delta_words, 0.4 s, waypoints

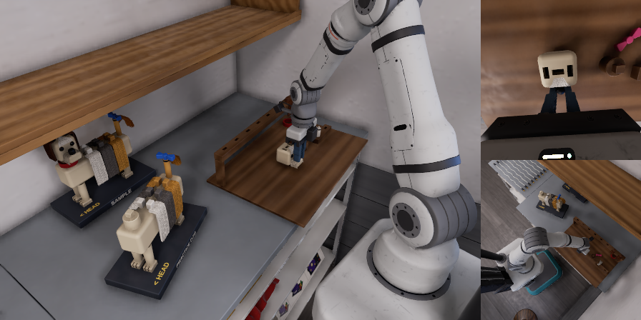R 173 648 887, 0 100 0, 59 0 81, 15. Base. Camera 699, -1 60 80, 100 2 0

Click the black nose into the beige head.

R right 1 down 5 tipaway 0 close 8
